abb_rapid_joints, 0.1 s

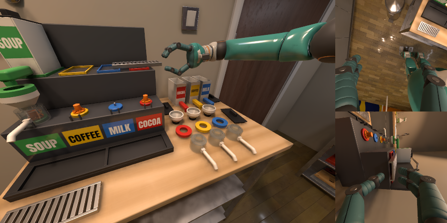R joints 38 65 -23 65 152 -74 -93, 538 -334 226, 31 94 -14, 4 13 99, 29, tips 0 -23 145, 12 23 147, -12 22 147. L joints 92 113 -50 133 -56 99 -42, 265 339 363, 0 0 -100, 0 -100 0, 126, tips 0 75 145, 12 -74 147, -12 -74 147. Torso joints 471. Base. Head -38 31. Camera 179 -55 284, 67 -52 -52, -61 -79 0
T_ROB_R: MoveAbsJ [38.3,65.2,-22.7,64.7,152.3,-74.1,-93.2], vmax, fine, tool0;
T_ROB_R: g_MoveTo 28.7;
T_ROB_R: Set_thumb [0.0,-23.3,145.2];
T_ROB_R: Set_index [11.5,22.6,146.8];
T_ROB_R: Set_middle [-11.5,22.4,146.7];
T_ROB_L: MoveAbsJ [91.5,112.9,-50.4,133.0,-55.7,98.7,-41.8], vmax, fine, tool0;
T_ROB_L: g_MoveTo 126.1;
T_ROB_L: Set_thumb [0.0,75.1,145.4];
T_ROB_L: Set_index [11.5,-74.0,146.6];
T_ROB_L: Set_middle [-11.5,-74.0,146.6];
Set_torso [470.9];
Set_base [0.0,0.0,0.0];
Set_head [-37.9,31.3];

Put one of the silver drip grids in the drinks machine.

T_ROB_R: MoveAbsJ [38.4,65.1,-22.8,65.6,152.0,-73.1,-92.7], vmax, fine, tool0;
T_ROB_R: g_MoveTo 25.8;
T_ROB_R: Set_thumb [0.0,-21.3,145.2];
T_ROB_R: Set_index [11.5,19.6,146.8];
T_ROB_R: Set_middle [-11.5,20.4,146.7];
Set_base [-0.1,0.0,0.0];
